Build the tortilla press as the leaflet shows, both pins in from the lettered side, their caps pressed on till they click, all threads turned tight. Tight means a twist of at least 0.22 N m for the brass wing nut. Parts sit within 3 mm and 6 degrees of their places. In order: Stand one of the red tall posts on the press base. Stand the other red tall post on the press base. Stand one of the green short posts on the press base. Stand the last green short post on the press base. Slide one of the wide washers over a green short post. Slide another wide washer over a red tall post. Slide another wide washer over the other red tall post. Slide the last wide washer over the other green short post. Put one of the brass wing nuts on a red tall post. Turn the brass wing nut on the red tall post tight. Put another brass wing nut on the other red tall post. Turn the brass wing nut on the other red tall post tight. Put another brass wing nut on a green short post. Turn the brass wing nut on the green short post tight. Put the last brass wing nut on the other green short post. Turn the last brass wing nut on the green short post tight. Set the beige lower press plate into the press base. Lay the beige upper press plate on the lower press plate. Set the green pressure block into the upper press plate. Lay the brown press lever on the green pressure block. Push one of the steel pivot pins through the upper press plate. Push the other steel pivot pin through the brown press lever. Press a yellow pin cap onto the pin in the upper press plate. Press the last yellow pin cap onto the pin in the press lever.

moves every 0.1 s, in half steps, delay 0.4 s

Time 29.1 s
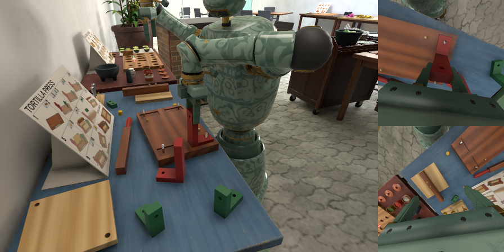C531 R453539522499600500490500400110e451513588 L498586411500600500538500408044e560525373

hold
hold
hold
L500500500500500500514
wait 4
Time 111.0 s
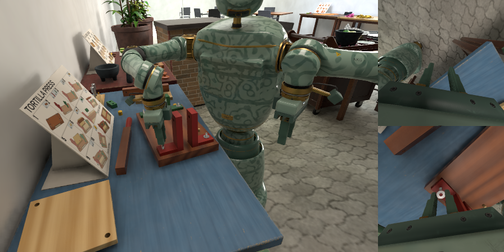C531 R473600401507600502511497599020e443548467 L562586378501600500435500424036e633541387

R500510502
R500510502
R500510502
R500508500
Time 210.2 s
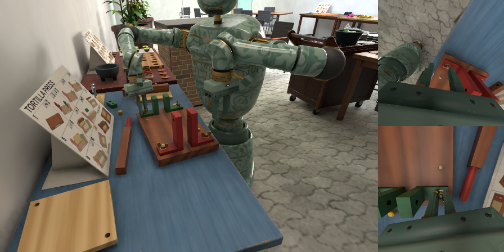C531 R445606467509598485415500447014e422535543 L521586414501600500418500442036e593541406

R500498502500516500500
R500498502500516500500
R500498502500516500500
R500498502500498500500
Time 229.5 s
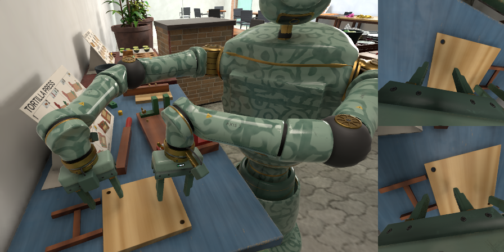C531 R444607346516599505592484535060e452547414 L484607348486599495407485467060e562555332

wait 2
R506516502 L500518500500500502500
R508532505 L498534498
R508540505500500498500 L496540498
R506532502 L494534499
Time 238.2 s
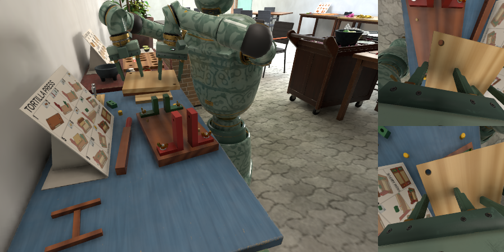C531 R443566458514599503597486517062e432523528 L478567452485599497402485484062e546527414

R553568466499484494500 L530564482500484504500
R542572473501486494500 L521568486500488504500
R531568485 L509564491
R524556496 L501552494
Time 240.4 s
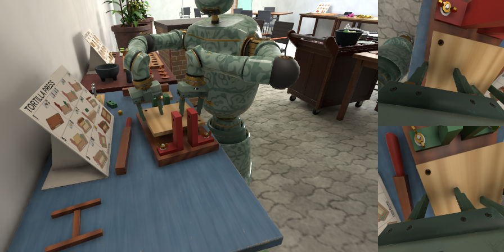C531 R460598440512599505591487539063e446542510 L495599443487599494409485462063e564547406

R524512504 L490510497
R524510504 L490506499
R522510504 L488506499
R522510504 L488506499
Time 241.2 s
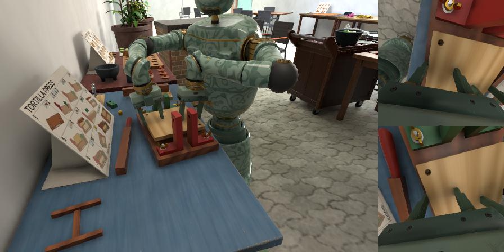C531 R460603441513599505591486539063e445545510 L495604443488599493408486462063e563550406

R524508504 L488504497500500504500
R524504504 L488500497
R524502504 L488498497
hold
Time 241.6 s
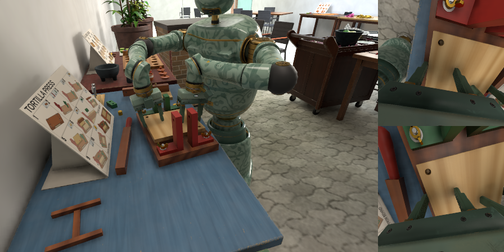C531 R460606441513599505591486539063e445546510 L495606443488599493408486463062e563551407

hold
L490498497497500508500
hold
hold
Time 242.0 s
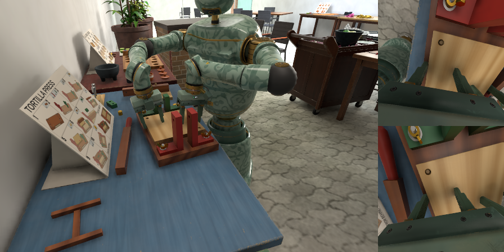C531 R460607441513599504591486539063e445547510 L495607443489599494408487463063e563552407

R516498501 L494498499
R510498499 L500498502
R504498496 L506498504
R500496496501500494500 L511498507
R498498498
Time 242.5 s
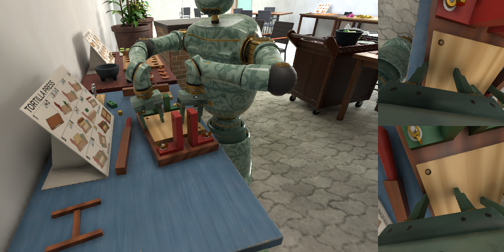C531 R460607441513599504591486539063e445547510 L495607443488599494408487463062e563552407

hold
hold
hold
hold
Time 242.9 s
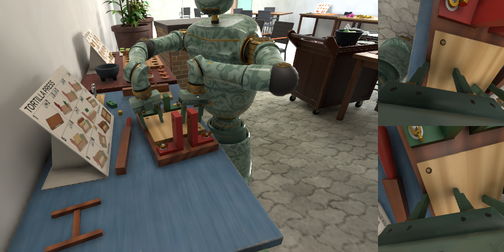C531 R460607440516599505591484539060e446548509 L497607444486599493408485463060e564552406

R508488501500500496500 L500486502500500504500
R512474499503498492500 L500470500498500506500
R504448496 L510446497
R494424498500496498500 L525428488
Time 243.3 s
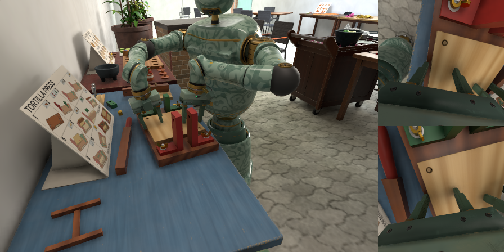C531 R460607440517598505590483539060e446548509 L497607444485599493409484463060e565552406

R489404513500484502500 L542416459
R489400533502466502496 L548412430
R489426557506444504500 L552412412500498500500
R487458577505428508500 L552414412
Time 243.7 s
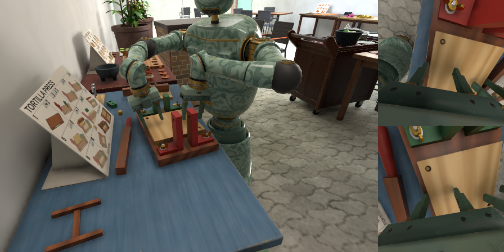C531 R460602439520598507589479539060e448546508 L497602443483598492409481463060e567549406

R483484583505420508500 L545422421
R481494579505420508500 L538434435
R482500573505420510500 L526454452
R484500569503418510500 L517472469
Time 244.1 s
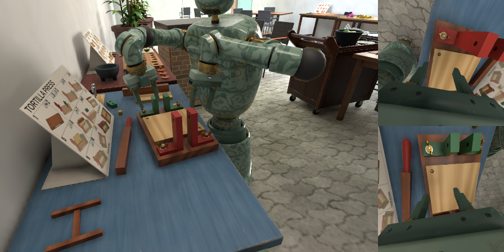C531 R458584445516598512578480559060e446533511 L507584431482598492409480463060e583541407

R485498563501418508500 L507486487
R485498559499418508500
R485500557497418510500
R487498555497420508500
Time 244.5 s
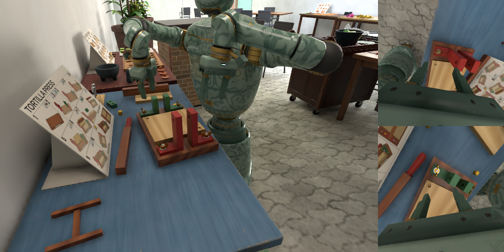C531 R454582461499598519536483592056e437525521 L515570417482598493409480463060e593539410

R488498551498422506500
R490498549496420506500
R490498549494420505500
R492498549494420503500
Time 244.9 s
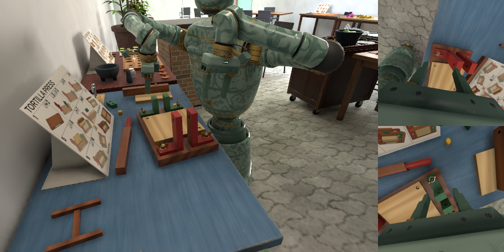C531 R451582474483598512478484596056e431519533 L515568416482598492409481463060e593538410

R494498548494422501500
R494498546494422499500
R494500548492420499500
R496500550492420497500
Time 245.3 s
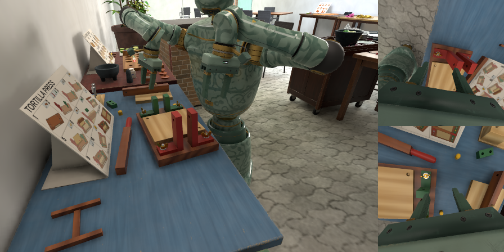C531 R449582484476597496429485569056e424516547 L515568416482598492409481463060e593538410

R498498552494420498500
R500498552494420496500
R499500554495420494500
R499500558497420494500
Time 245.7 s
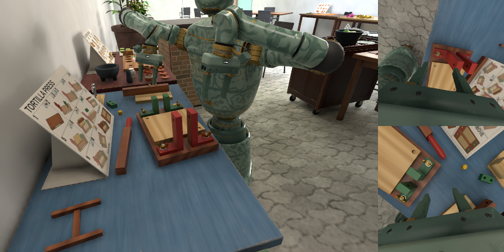C531 R447582494483596478403487520056e418519566 L515568416482598492409481463060e593538410

R499500562497420494500
R499498564499420492500
R498500568501420492500
R496500572501418492500
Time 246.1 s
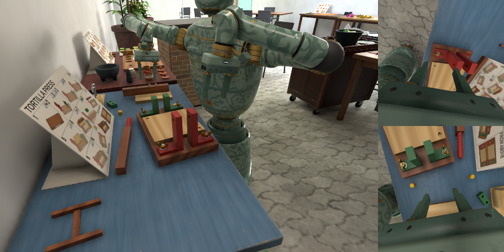C531 R447582505501595469408489463056e416527588 L516568416482598492409481463060e593538410

R495500578501418490500
R495502584503420490500e515510531
R492512590505420492500e514508527
R490526590506424495500e510512521
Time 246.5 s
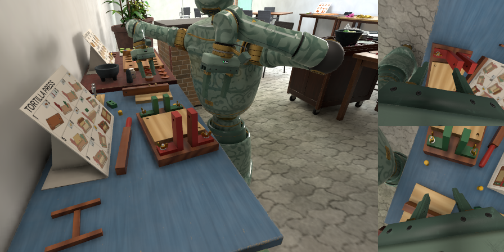C531 R447582518523594474442491419056e419534603 L515568416482598492409481463060e593538410

R492550570506446495500e507518517
R494564542506470499500
R496556520504488500500
R497538508
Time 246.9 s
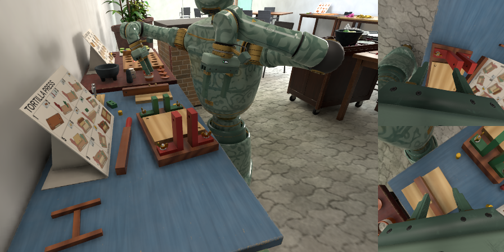C531 R445583535539592492496493400056e422538612 L515568416482598492409481463060e593538410

R498518502
hold
hold
R502498500
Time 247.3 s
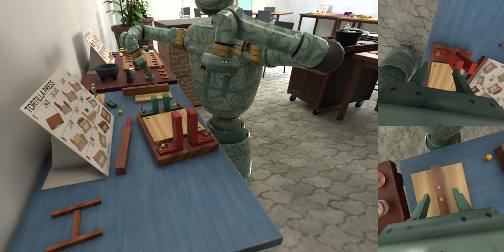C531 R444594545542591505523495403056e423542615 L515568416482598492409481463060e593538410

hold
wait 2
R496512500504500500500
R492526499506498501500
R494534501506498501500
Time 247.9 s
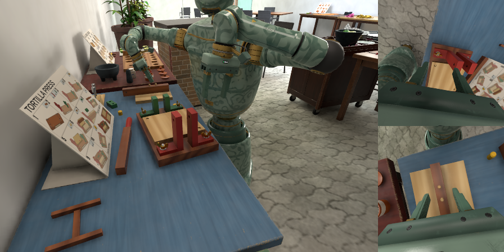C531 R444596545541591506523496403056e423542614 L515568416482598492409481463060e593538410

R498536502
R500536502
R500538500
R500534500
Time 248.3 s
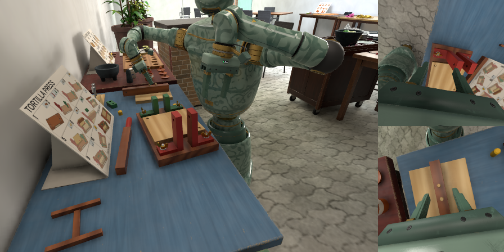C531 R443600545541591509524498403056e422542613 L515568416482598492409481463060e593538410

R502528502
R502516502
hold
hold
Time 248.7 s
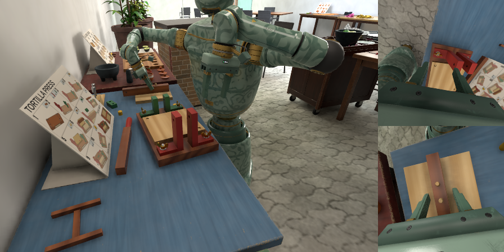C531 R443608545541591509524499403056e421544611 L515568416482598492409481463060e593538410

R500498500500500502460
R500498500500500502460
R500500500500500500460
R500500500500500500490
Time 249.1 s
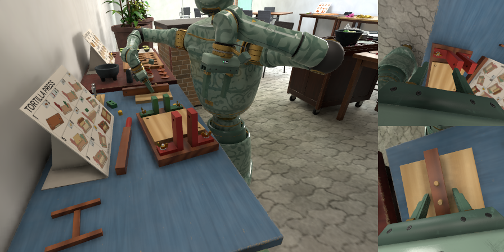C531 R443611545541591509524499403056e421545611 L515568416482598492409481463060e593538410

R500500500500500500490
R500500502500500500490
hold
hold
hold
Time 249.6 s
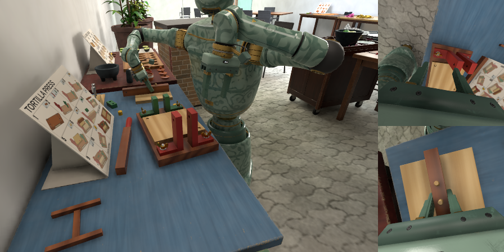C531 R443611545540591509524499403030e421545611 L516568416482598492409481463060e593538410

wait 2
R502490500
R504476500498500500500
R504452498 L502498500
R504430494
R505404484500502500500e498468496
R510392475500506500500e493460483
R518394455500514500500e491456469
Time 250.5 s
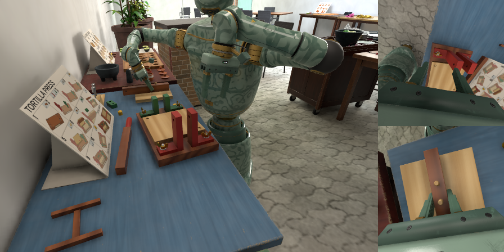C531 R443608545541591509524499403030e421545611 L515568416482598492409481463060e593538410

R523406438500524500500e486456453
R529426418500532500500e483456438
R534446403498536500500e482460426
R537468395498540500500e482470422
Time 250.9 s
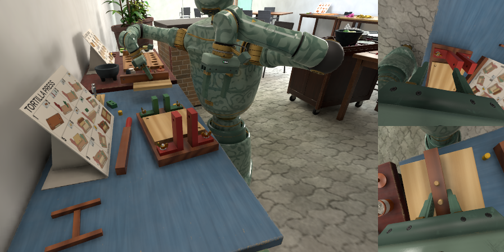C531 R444589542540591507520499402030e421539611 L515568416482598492409481463060e593538410

R539482391498544500500e485478416
R537494393498546498500e489482421
R535498395498546498500
R535500397498546500500
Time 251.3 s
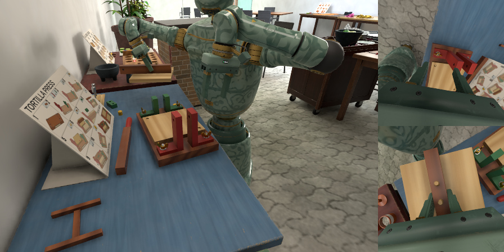C531 R451576524541591498496499400030e418530598 L515568415482598492409481463060e593538410

R535500399500548500500
R533500396500548500500
R533498396498546500500
R535498395498546502500
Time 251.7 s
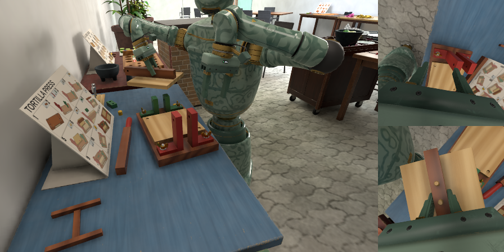C531 R458575502539591484463500407030e415526581 L515568416482598492409481463060e593538410

R535498393498546502500e534474403
R537498391498542500500
R537496391496540500500
R539496391496536500500
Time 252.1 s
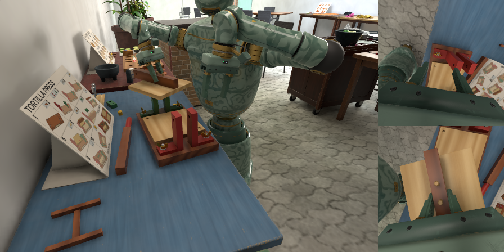C531 R465576480531591473434500425030e417523563 L515568415483598492409481463060e593538410

R537500399498530502500
R526522426498518502500
R516540455498510500500
R504540482
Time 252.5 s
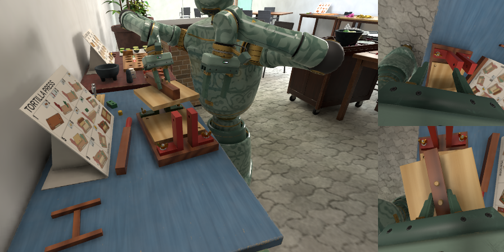C531 R473576457521591465414500449030e425519542 L515568415482598492409481463060e593538410

R500526496
R500510502
hold
hold
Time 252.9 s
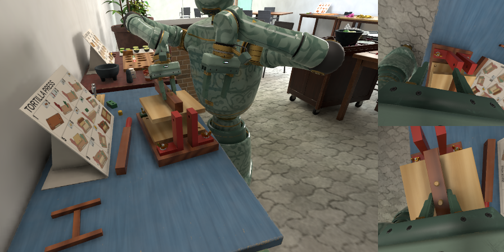C531 R478583443516591462408500461030e434521527 L516568415482598492409481463060e593538410

hold
hold
hold
hold
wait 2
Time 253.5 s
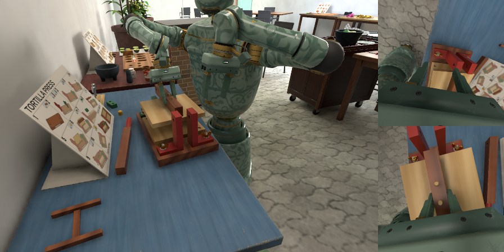C531 R478585443516591462408500461030e434524526 L516568415482598492409481463060e593538410

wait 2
R500494504500500498500
R498492504503498492500
R498494502505496486500
R498498502505498484500
R498502502505500488500
R500504502
R500502502500500498500
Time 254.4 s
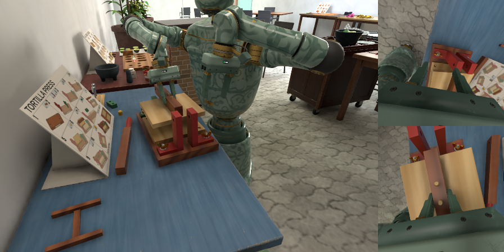C531 R478585443520591464409504459030e433524527 L516568415482598492409481463060e593538410

R496498500
R494498499
R498500502498500504500
R504502502497500508500
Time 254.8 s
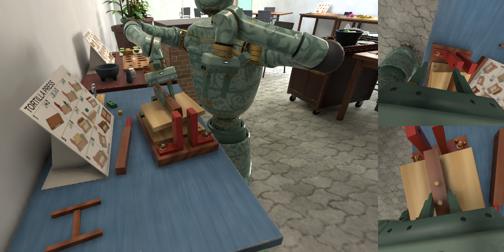C531 R477587443526590466409511459030e431528526 L515568415482598492409481463060e593538410

R506502504495500510500
R506504504493500509500
R504506502493500509500
R504508502495500508500
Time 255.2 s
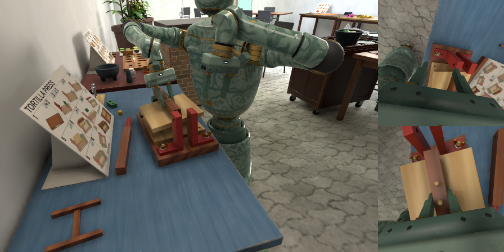C531 R476588443525591466409509459030e431529527 L515568415482598492409481463060e593538410

R502508502496502504500
R502508502
R502510502
R502508502
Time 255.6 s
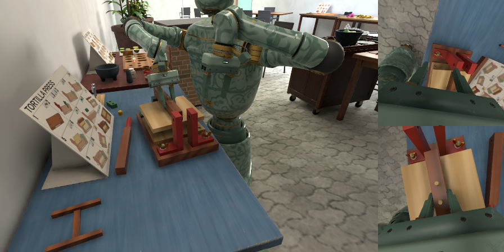C531 R477589443517591463409501459029e433526526 L516568415482598492409481463060e593538410

R502508502
R500508502
R500510502
R500508502
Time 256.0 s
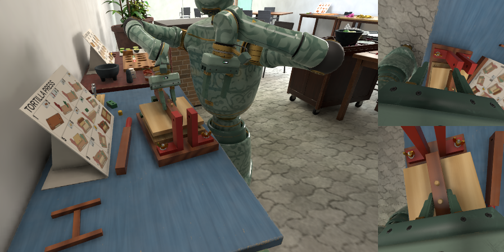C531 R477592443516591463409499459029e433527525 L516568415482598492409481463060e593538410

R500494502500500500500
R500494504
hold
hold
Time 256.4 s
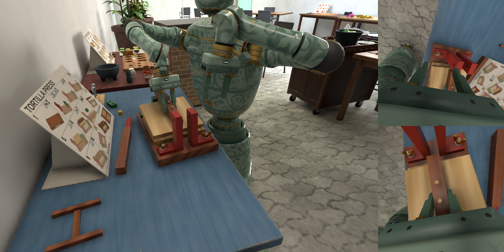C531 R477593443517591463409500459030e433528525 L516568415482598492409481463060e593538410

hold
hold
R502494502498500502500
R503494506498504502500
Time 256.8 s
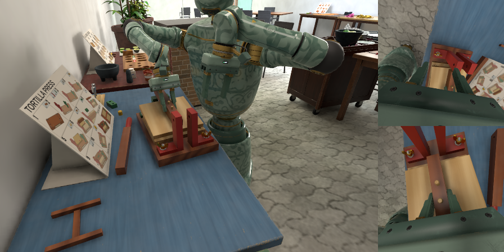C531 R477593443517591462409500459030e432528525 L516568415482598492409481463060e593538410

R503494508500506500500
R503496506
R504498504
R504502504
R504504502496500500500
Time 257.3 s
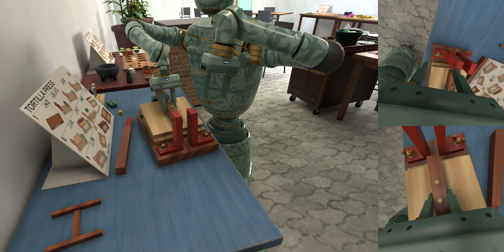C531 R478593444516591461408499461030e432528526 L516568415482598492409481463060e593538410

R504506498481502492500
R504504494467502487500
R504502498475502490500
R502502502
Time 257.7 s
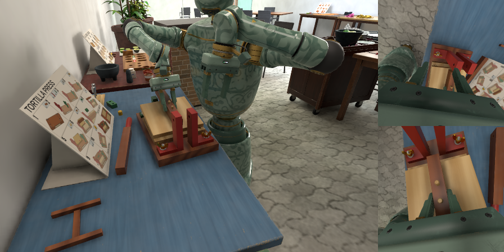C531 R478594444517591461408500461030e432528526 L515568415482598492409481463060e593538410

R504504502
R504506500
R502506502
R502504502
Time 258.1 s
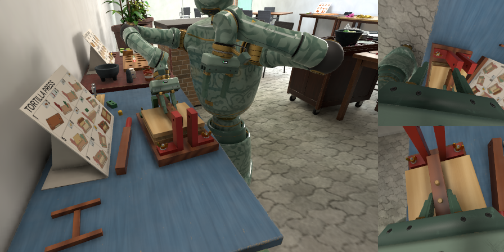C531 R478595443522582447408499461030e427533531 L515568416482598492409481463060e593538410

R502502502
hold
hold
R502494502500500500500
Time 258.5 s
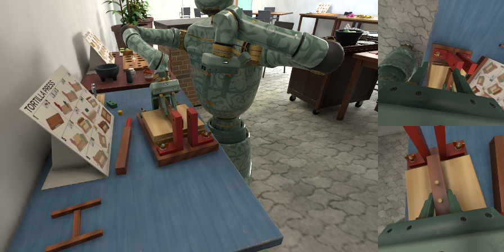C531 R478597443522582447408500461030e427534530 L515568415482598492409481463060e593538410

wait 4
R500498502500500500522
hold
R500500502
hold
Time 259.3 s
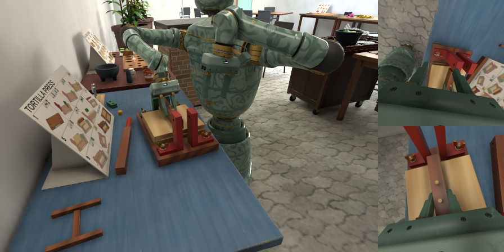C531 R478598443523581447408500460030e426535531 L516568415482598492409481463060e593538410

hold
hold
R502498502500500500460
R502498502500500500460
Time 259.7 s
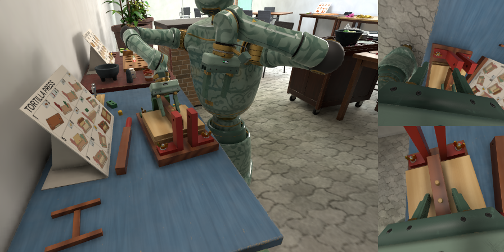C531 R478597443523581447408500460052e426535531 L516568416482598492409481463060e593538410

R500498500500500500466
hold
hold
R502500500
